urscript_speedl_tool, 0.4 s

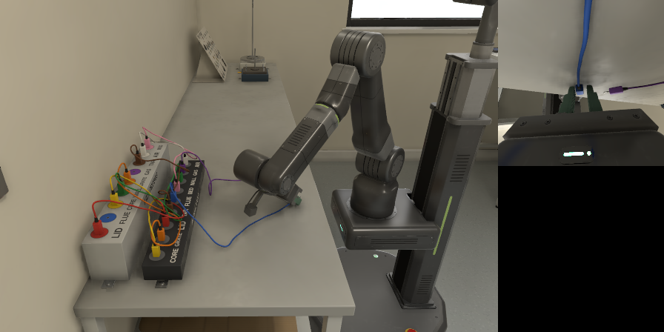R 120 551 857, 49 70 52, -72 -1 69, 22. Base. Camera 567, 0 46 89, 100 0 0

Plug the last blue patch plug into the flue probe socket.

speedl(in_tool([0.000, 0.000, 0.000, 0.00, 0.00, 0.00]), a=5)
rq_move(255)
set_base([0.000, 0.000, 0.000])
